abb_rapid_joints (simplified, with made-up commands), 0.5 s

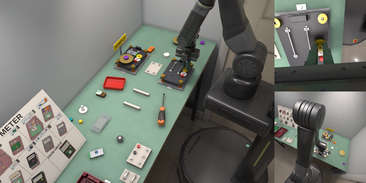R joints -10 36 125 0 19 90, 349 -16 68, 0 0 -100, -99 -17 0, 11. Torso joints 492. Base. Camera -84 889 947, 45 -51 -73, -79 -61 -5
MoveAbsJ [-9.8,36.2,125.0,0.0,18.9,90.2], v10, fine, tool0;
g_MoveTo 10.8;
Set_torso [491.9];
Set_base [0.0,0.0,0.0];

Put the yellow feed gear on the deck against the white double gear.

MoveAbsJ [-9.8,37.9,125.0,0.0,17.2,90.2], v20, fine, tool0;
g_MoveTo 25.8;
Set_base [-0.1,0.2,0.0];
